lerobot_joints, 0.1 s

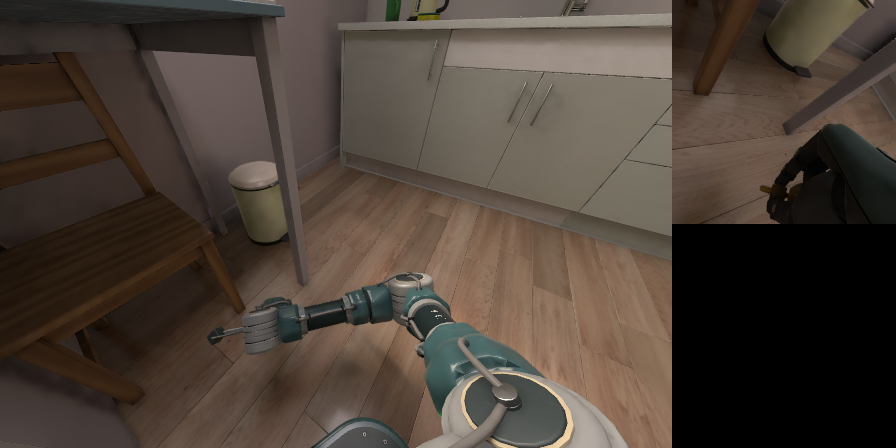R joints 45 31 -77 111 14 -96 91, 476 -49 217, -2 -4 -100, 94 -34 0, 3, tips 15 34 124, 16 58 125, 7 45 63, -10 43 56, -22 42 51. Torso joints 125. Base. Head -30 40. Camera 126 -44 856, 66 -38 -64, -50 -87 0
{"j1.pos": 45.1, "j2.pos": 31.1, "j3.pos": -77.3, "j4.pos": 111.1, "j5.pos": 13.6, "j6.pos": -96.3, "j7.pos": 91.3, "grip.pos": 3, "thumb_x.pos": 14.9, "thumb_y.pos": 33.9, "thumb_z.pos": 124.2, "index_x.pos": 15.8, "index_y.pos": 58.0, "index_z.pos": 125.4, "middle_x.pos": 6.9, "middle_y.pos": 45.4, "middle_z.pos": 62.9, "ring_x.pos": -10.1, "ring_y.pos": 42.7, "ring_z.pos": 56.3, "little_x.pos": -22.2, "little_y.pos": 42.1, "little_z.pos": 51.2, "t1.pos": 124.7, "forward.pos": 0.0, "left.pos": 0.0, "turn_left.pos": 0.0, "pan.pos": -30.0, "tilt.pos": 39.9}

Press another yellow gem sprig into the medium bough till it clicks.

{"j1.pos": 48.8, "j2.pos": 32.5, "j3.pos": -78.1, "j4.pos": 117.0, "j5.pos": 17.2, "j6.pos": -100.9, "j7.pos": 86.3, "grip.pos": 0, "thumb_x.pos": 16.8, "thumb_y.pos": 47.8, "thumb_z.pos": 119.9, "index_x.pos": 18.2, "index_y.pos": 44.4, "index_z.pos": 120.7, "middle_x.pos": 6.8, "middle_y.pos": 44.9, "middle_z.pos": 63.2, "ring_x.pos": -10.2, "ring_y.pos": 42.3, "ring_z.pos": 56.8, "little_x.pos": -21.8, "little_y.pos": 42.2, "little_z.pos": 51.1, "t1.pos": 125.0, "forward.pos": 0.0, "left.pos": -0.1, "turn_left.pos": 0.0, "pan.pos": -30.0, "tilt.pos": 39.9}
